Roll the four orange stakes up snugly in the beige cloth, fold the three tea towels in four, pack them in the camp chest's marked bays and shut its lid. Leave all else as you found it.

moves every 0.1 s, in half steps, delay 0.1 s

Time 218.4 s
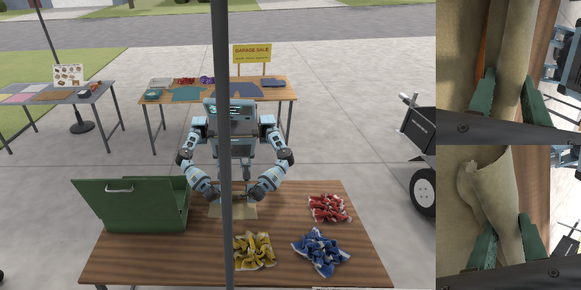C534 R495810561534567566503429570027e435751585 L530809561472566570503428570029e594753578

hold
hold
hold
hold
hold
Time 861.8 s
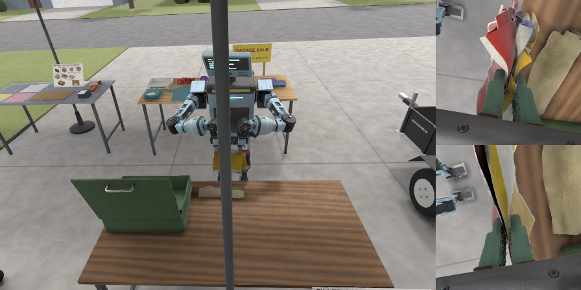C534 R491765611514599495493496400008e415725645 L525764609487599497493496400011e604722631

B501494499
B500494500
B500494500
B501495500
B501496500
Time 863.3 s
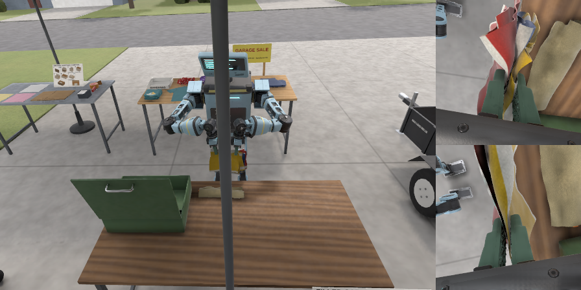C534 R485765611514599495493496400008e409725645 L519764609487599497493496400011e599722630

B500496500
B500496500
B501495500
B501493500
B501492500
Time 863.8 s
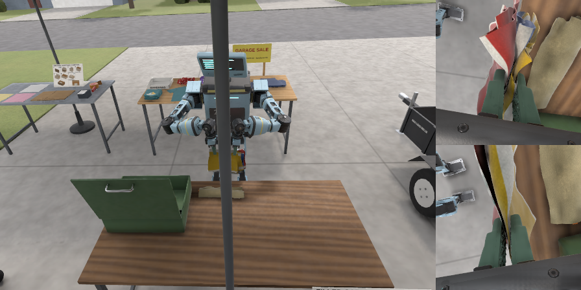C534 R483765611514599495493496400008e406725645 L516764609487599497493496400011e596722630

B501492500
B501491500
B501491499
B501491499
B501490500
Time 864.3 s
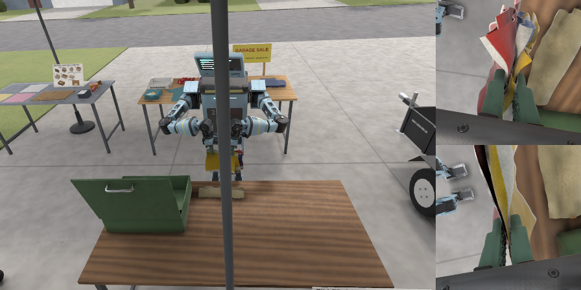C534 R478765611514599495493496400008e402725645 L511764609487599497493496400011e591722630

B501489500
B501489500
B501489500
B501490500
B501490500
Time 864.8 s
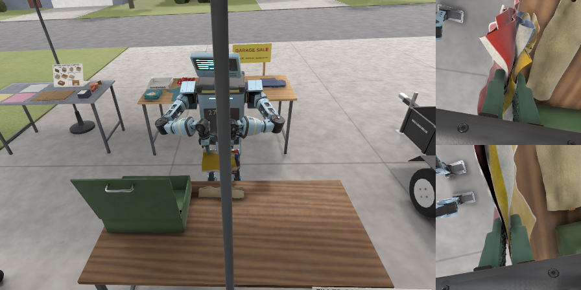C534 R472765611514599495493496400008e396725645 L505764608487599497493496400011e585722630

B501490500
B501490500
B501490499
B501490499
B501491500
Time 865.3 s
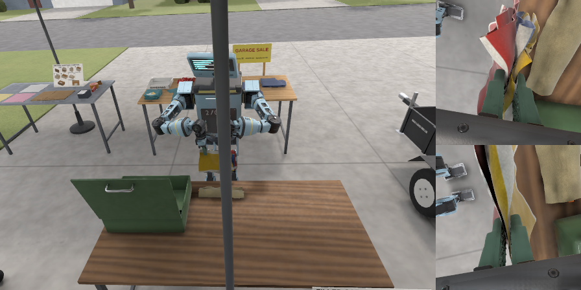C534 R466765610514599495493496400008e390725645 L500764608487599497493496400011e579722629

B501492500
B501493500
B501493500
B501494500
B501495500
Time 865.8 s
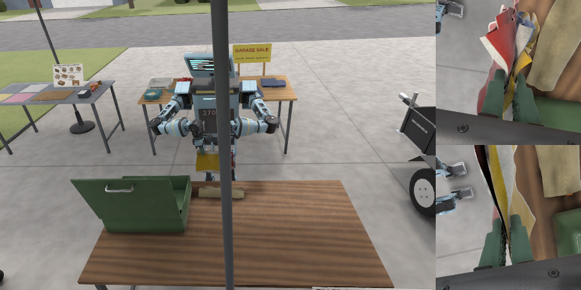C534 R462765610514599495493496400008e386725645 L496764608487599497493496400011e575722629

B500496500
B500497500
B500498500
hold
hold
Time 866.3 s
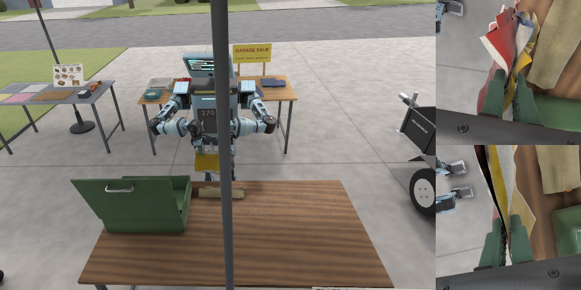C534 R460765610514599495493496400008e385725645 L494764608487599497493496400011e574722629

B500499500
hold
B501498500
B501497500
B500497500
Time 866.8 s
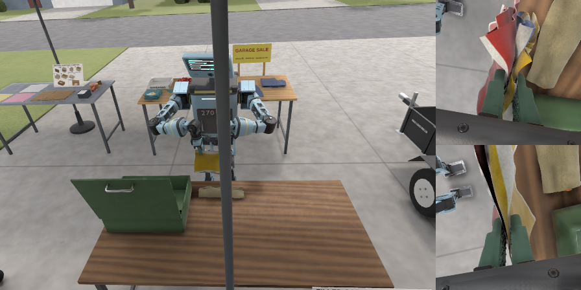C534 R460765610514599495493496400008e384725645 L493764608487599497493496400011e574722629

B500497500
B500496500
B501495500
B501494500
B501494500
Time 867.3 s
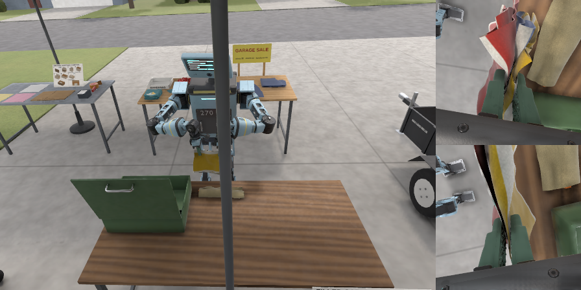C534 R457765610514599495493496400008e381725644 L491764608487599497493496400011e571722629

B501493500
B501493500
B500493499
B500492499
B501491500
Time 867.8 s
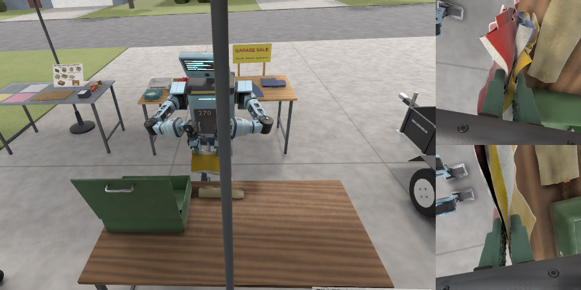C534 R453765610514599495492496400008e377725645 L487764608487599497492496400011e567722629

B501491500
B501491500
B501491500
B501490500
B501490500
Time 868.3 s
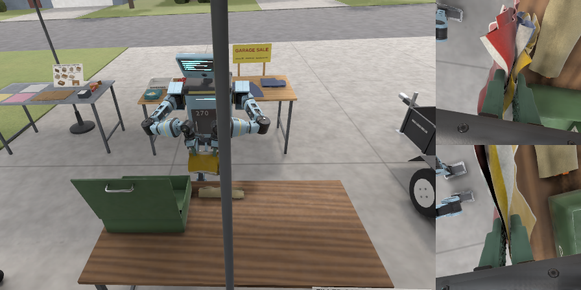C534 R448765610514599495492496400008e372725644 L482764607487599497492496400011e562722628

B501490500
B502490500
B502489500
B501489500
B501489499
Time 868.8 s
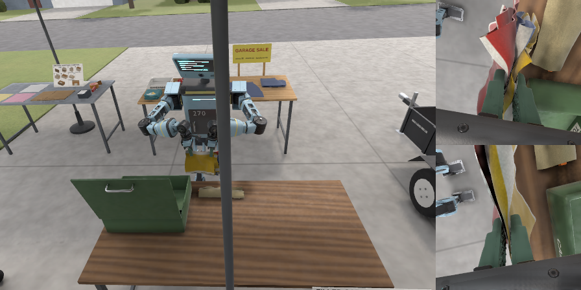C534 R443765609514599495492496400008e367725644 L476764607487599497492496400011e556722628

B501489499
B501489500
B501489500
B501489500
B501489500
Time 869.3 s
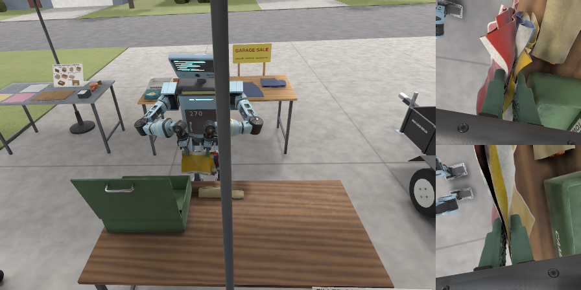C534 R436765609514599495492496400008e360725644 L470764607487599497492496400011e550722628

B501490500
B501490500
B501490500
B502490500
B502490499
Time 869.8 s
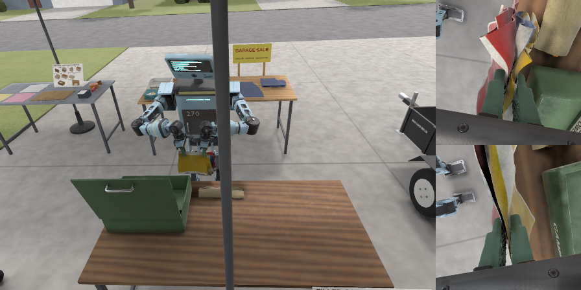C534 R431765609514599495492496400008e356725644 L465764607487599497492496400011e545722628

B501490499
B501491500
B501491500
B501492500
B500492500
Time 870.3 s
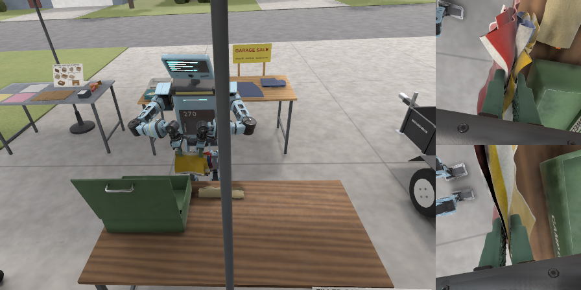C534 R425765609514599495492496400008e350725644 L459764607487599497492496400011e539722627

B500493500
B501493500
B501494500
B501494500
B501495500
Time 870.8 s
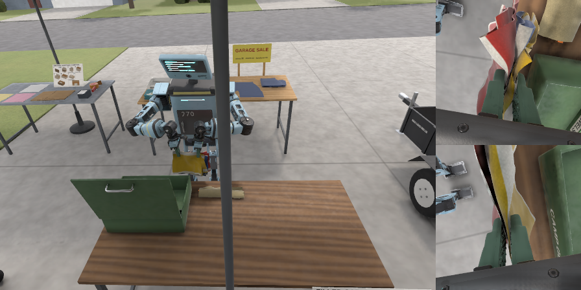C534 R422765609514599495492496400008e347725644 L456764607487599497492496400011e536722627

B501495500
B500496500
B500496500
hold
B500498500
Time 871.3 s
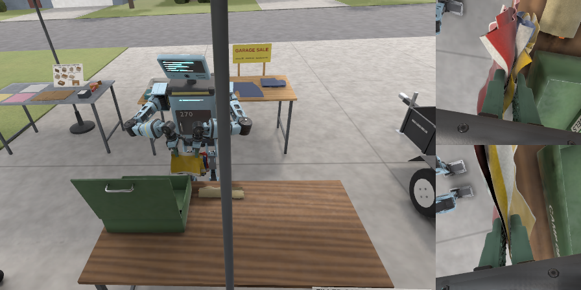C534 R419765609514599495492496400008e344725644 L453764606487599497492496400011e533722627

hold
B500499500
hold
B500498500
hold
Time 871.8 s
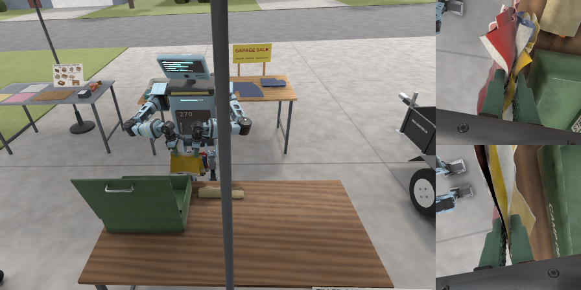C534 R419765609514599495492496400008e343725644 L452764606487599497492496400011e533722627

hold
B501499500
hold
B500498500
hold
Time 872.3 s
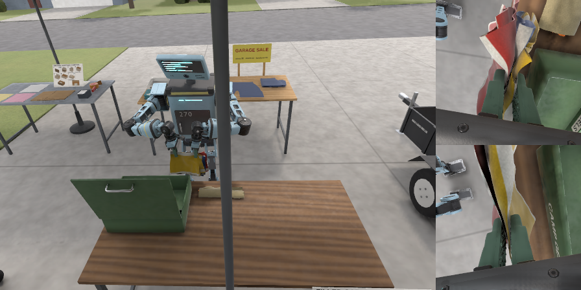C534 R418765608514599495492496400008e343725644 L452764606487599498492496400011e532722627

B500497500
B501496499
B501496499
B500495500
B500495500
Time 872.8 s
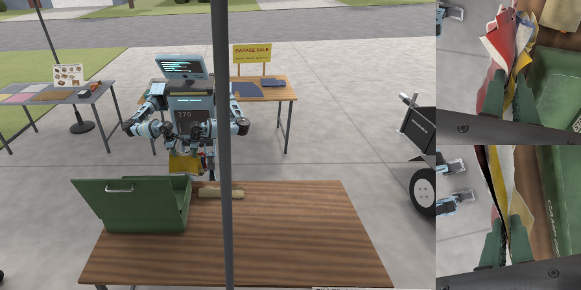C534 R416765608514599495492496400008e341725644 L450764606487599498492496400011e530722627

B501494500
B501494500
B501493500
B501492500
B501492500
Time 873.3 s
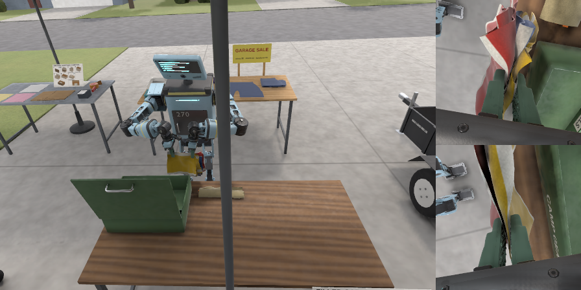C534 R412765608514599495492496400008e337725643 L446764606487599498492496400011e526722627

B501492500
B501491500
B501490500
B501490500
B501490500
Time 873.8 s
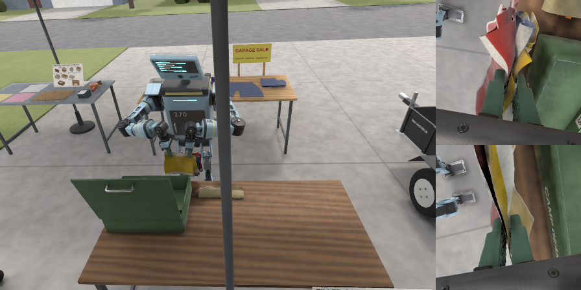C534 R407765608514599495492496400008e332725643 L441764606487599497492496400011e521722626

B501490500
B501490499
B501490499
B501489500
B501489500
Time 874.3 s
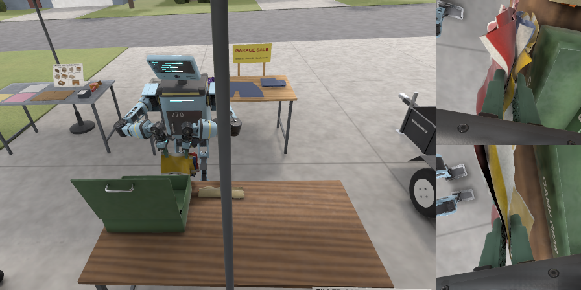C534 R401765608514599495492496400008e326725643 L435764606487599497492496400011e515722626

B501489500
B501489500
B501489500
B501490500
B502490500
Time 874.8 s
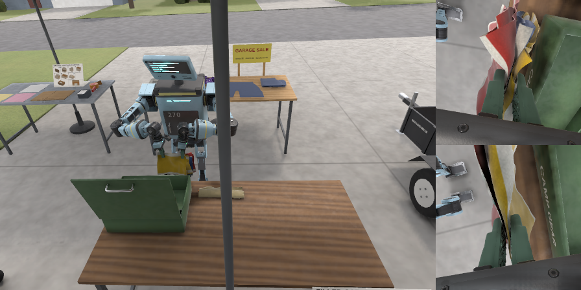C534 R396765608514599495492496400008e321725643 L430764606487599497492496400011e510722626

B502489500
B501489499
B501490499
B501490500
B501490500
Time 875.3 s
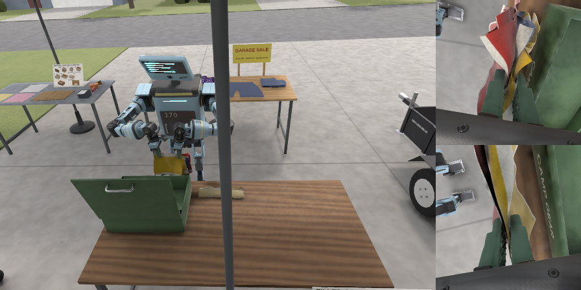C534 R389765608514599495492496400008e314725643 L423764605487599497492496400011e504722626

B501491500
B501491500
B501492500
B501492500
B501492500
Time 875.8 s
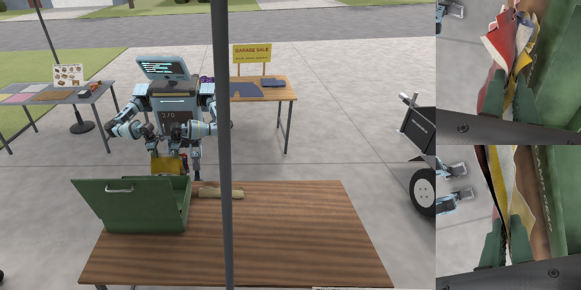C534 R385765608514599495492496400008e310725643 L418764605487599497492496400011e499722626

B501493500
B500494500
B500494500
B501494500
B501495500
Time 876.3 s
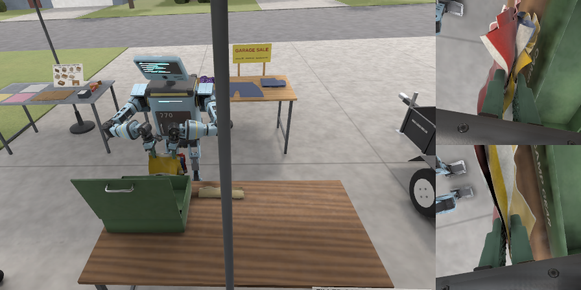C534 R381765608514599495492496400008e306725643 L415764605487599497492496400011e495722625

B500496499
B500497499
B500497500
hold
B501498500
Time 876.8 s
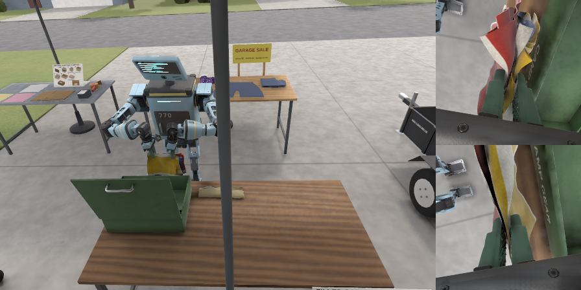C534 R379765608514599495492496400008e304725643 L413764605487599497492496400011e493722626

hold
hold
hold
hold
hold
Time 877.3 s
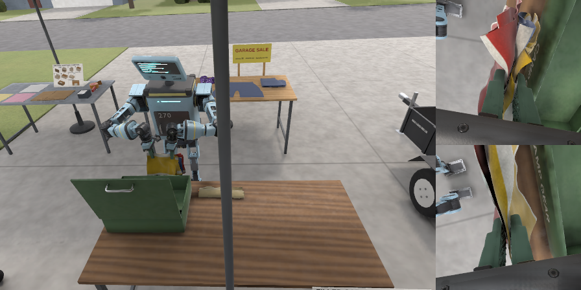C534 R379765608514599495491496400008e304725643 L413764605487599498492496400011e493722625

hold
hold
R500500500 L500500500
hold
hold
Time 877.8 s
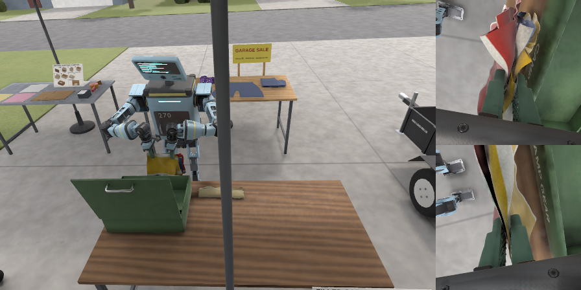C534 R379765608514599495491496400008e304725643 L413764605487599498492496400011e493722625

hold
hold
hold
hold
hold
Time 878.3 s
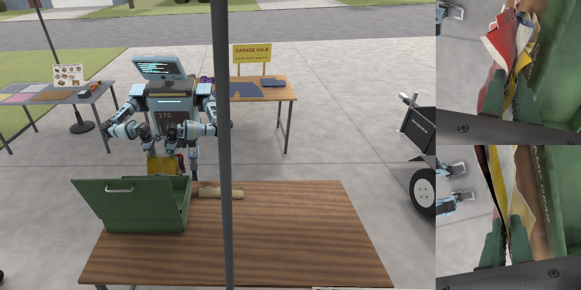C534 R379765608514599495491496400008e304725643 L413764605487599498492496400011e493722625

hold
hold
hold
hold
hold
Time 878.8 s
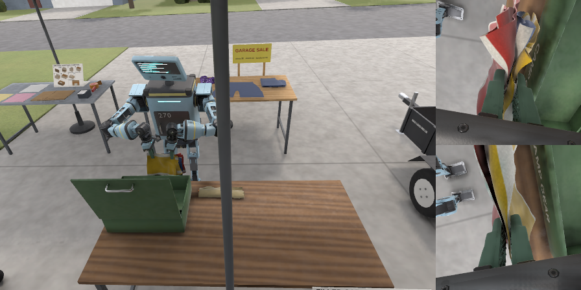C534 R379765608514599495491496400008e304725643 L413764605487599498492496400011e493722625

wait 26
R501502510 L501502510
R501506523 L503506521
R502510533 L503510534
R502512543 L502512543
R502512546 L505514546
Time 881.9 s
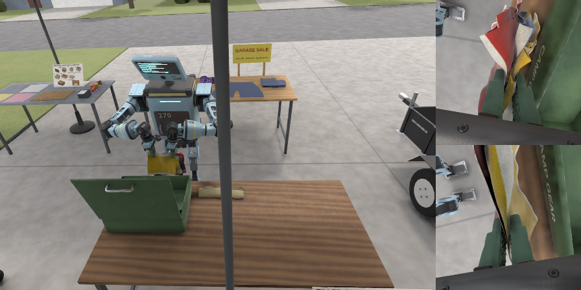C534 R379766613513599495491496400008e302727644 L413766610487599497492496400011e495724626

R502514546 L504514544
R502510536 L503510537
R501508526 L502508527
R500504513 L502504514
hold
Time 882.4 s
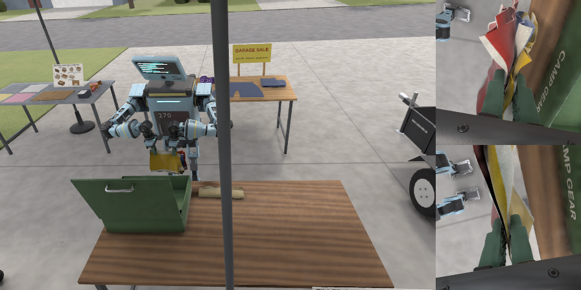C534 R380769622514599495492496400008e301730646 L414769620487599497492496400011e496726627

hold
R500500500
hold
hold
B501500500
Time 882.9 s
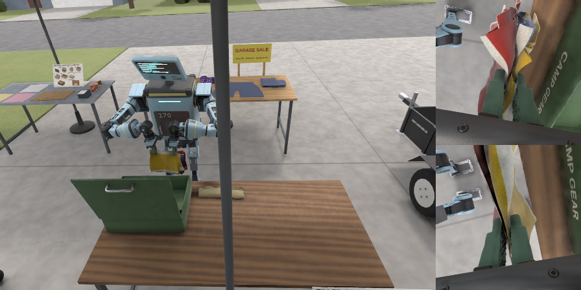C534 R380769622513599495492496400008e301730646 L414769620487599498492496400011e496726627

B508499501
B521497502
B535494503
B546493503
B555492504
